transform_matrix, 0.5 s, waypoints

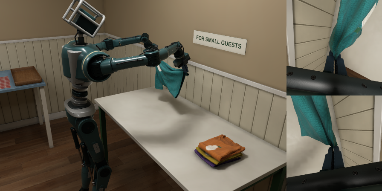R 682 -246 364, 49 2 -87, 87 1 49, 3. L 681 155 362, 49 1 -87, -87 0 -49, 5. Base. Camera -426 -1556 874, 46 80 -38, 86 -50 0
right matrix: -0.015 0.870 0.494 0.682 1.000 0.007 0.018 -0.246 0.012 0.494 -0.870 0.364; gripper: 0.003
left matrix: 0.005 -0.874 0.486 0.681 -1.000 0.001 0.013 0.155 -0.012 -0.486 -0.874 0.362; gripper: 0.005
base: 0.000 0.000 0.000

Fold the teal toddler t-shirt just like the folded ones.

right matrix: -0.006 0.856 0.516 0.687 1.000 0.002 0.009 -0.245 0.007 0.516 -0.856 0.275; gripper: 0.005
left matrix: 0.009 -0.863 0.506 0.684 -1.000 -0.004 0.011 0.155 -0.008 -0.506 -0.863 0.273; gripper: 0.000
